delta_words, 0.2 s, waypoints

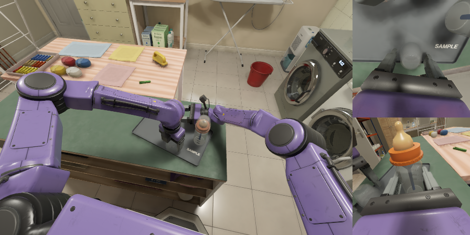R -4 551 453, -98 14 15, 15 -1 99, 54. L -17 582 311, 0 100 -1, 79 0 -61, 72. Base. Camera 619, 0 79 61, 100 0 0

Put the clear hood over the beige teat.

R right 0 close 5 L down 14 near 1 tipaway 0 B500500500
